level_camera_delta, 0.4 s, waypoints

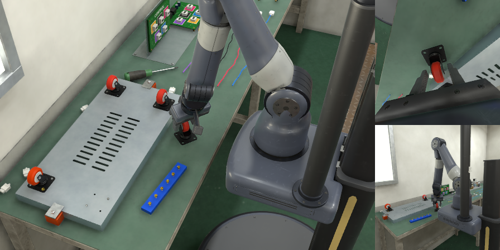R -10 1030 1047, -18 92 34, -88 0 -48, 50. Base. Camera 1049, 0 70 71, 100 0 0

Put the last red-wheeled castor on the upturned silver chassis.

R499514499500500500500
